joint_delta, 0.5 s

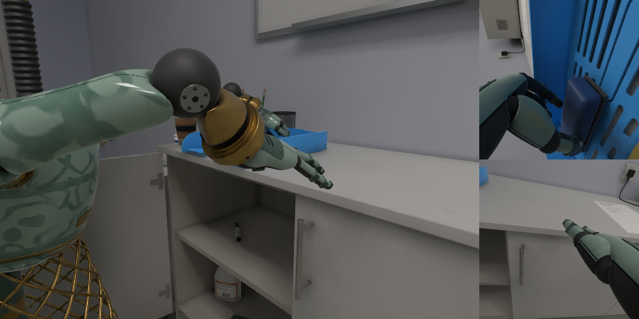R joints 112 61 85 74 124 65 -170, 477 -228 377, -8 54 -84, 98 20 3, 24, tips 47 87 63, 23 120 81, 4 127 88. L joints 114 44 74 67 -90 -46 -37, 589 271 369, 51 44 -74, -65 76 0, 30, tips 13 -10 105, 13 -68 106, 5 -36 62. Torso joints 369. Camera 431 -611 508, 4 98 -22, 100 -4 -1

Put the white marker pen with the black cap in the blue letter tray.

R501499500499500501500501t500500500i500500500m500503496 L600515552527547428513498t500497500i500503500m500500500
